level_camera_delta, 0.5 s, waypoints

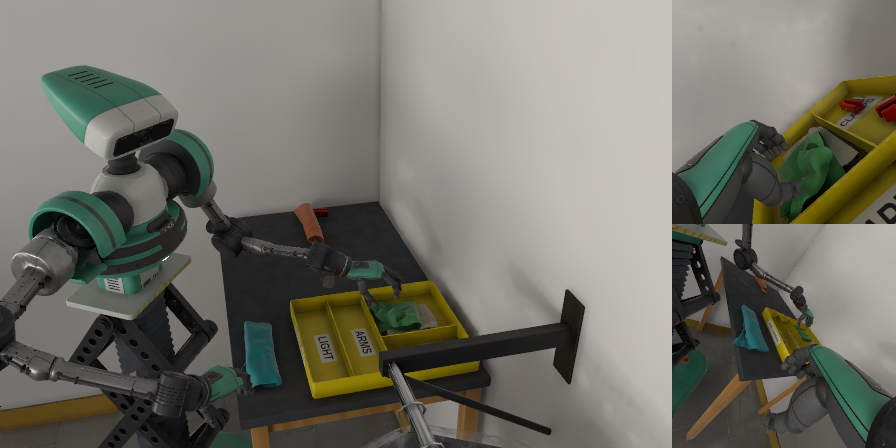R -250 924 976, 11 97 24, 43 -26 86, 68, tips 15 5 125, 21 88 125, 4 89 126, -13 89 122, -27 89 109. L 110 990 1439, 44 90 1, -90 44 -1, 46, tips 15 -16 124, 21 -77 125, 4 -77 125, -13 -78 121, -27 -79 109. Base. Camera 1069, -1 47 88, 100 3 0

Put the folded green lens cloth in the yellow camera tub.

R500500500500500500501t500500500i500500500m500500500r500499500l500502500 L531486472500505536501t500500500i500500500m500500500r500500500l500500500 B500500500
